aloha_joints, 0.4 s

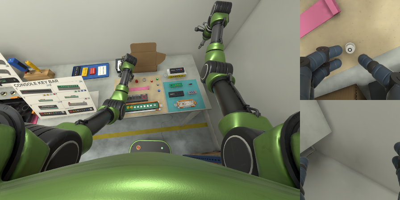R joints 10 60 50 0 -105 0, 859 -357 308, 70 -12 -71, 70 -12 71, 126, tips 0 -75 146, 12 74 147, -12 74 147. L joints -8 29 66 -35 -83 -109, 667 197 53, -3 -4 -100, 46 89 -5, 24, tips 0 21 145, 12 -20 146, -12 -20 147. Torso joints 654. Camera 98 0 835, 43 1 -90, 2 -100 0
[-0.137, 0.512, 1.159, -0.610, -1.448, -1.908, 0.19, 0.000, 0.021, 0.145, 0.012, -0.020, 0.146, -0.012, -0.020, 0.147, 0.174, 1.042, 0.878, 0.002, -1.827, 0.000, 1.00, 0.000, -0.075, 0.146, 0.012, 0.074, 0.147, -0.012, 0.074, 0.147, 0.654]

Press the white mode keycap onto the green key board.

[-0.138, 0.523, 1.044, -0.621, -1.362, -1.846, 0.14, 0.000, 0.016, 0.145, 0.012, -0.016, 0.146, -0.012, -0.015, 0.147, 0.174, 1.042, 0.879, 0.002, -1.828, 0.000, 1.00, 0.000, -0.075, 0.146, 0.012, 0.074, 0.147, -0.012, 0.074, 0.147, 0.654]
